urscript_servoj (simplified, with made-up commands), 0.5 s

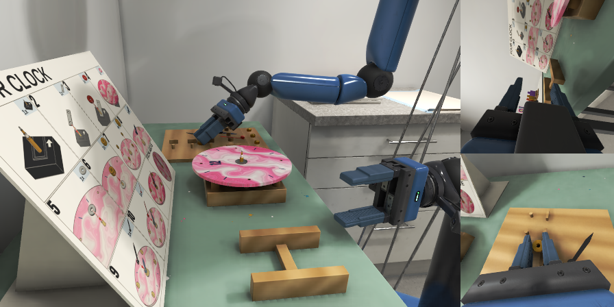R joints 2 0 94 25 -46 148, 602 -166 880, 75 28 -60, 35 -94 0, 23. L joints -12 -39 104 -128 -36 44, 368 263 920, 96 28 0, 0 0 -100, 60. Torso joints 728. Base. Camera 574 682 1157, -6 -93 -36, -100 6 1
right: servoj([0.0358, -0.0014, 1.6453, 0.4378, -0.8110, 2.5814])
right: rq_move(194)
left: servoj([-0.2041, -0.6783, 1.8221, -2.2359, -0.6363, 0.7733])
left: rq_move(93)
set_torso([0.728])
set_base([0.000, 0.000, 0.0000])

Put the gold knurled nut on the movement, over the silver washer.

right: servoj([0.0150, -0.0102, 1.7601, 0.4130, -0.9139, 2.6220])
right: rq_move(255)
left: servoj([-0.2022, -0.6787, 1.8222, -2.2386, -0.6354, 0.7760])
set_base([0.000, 0.000, 0.0001])
